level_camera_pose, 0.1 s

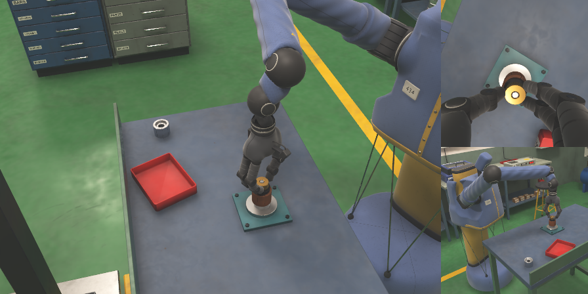R 73 908 896, 1 100 0, -77 0 -64, 28, tips 0 -26 176, 15 24 177, -15 24 178. Base. Camera 1886, -3 66 75, 100 5 0
R518727474501600500423500436028t500500500i500500500m500500500 B500500500

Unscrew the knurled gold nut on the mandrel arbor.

R518727474500600500453500412012t500521492i500485494m500484494
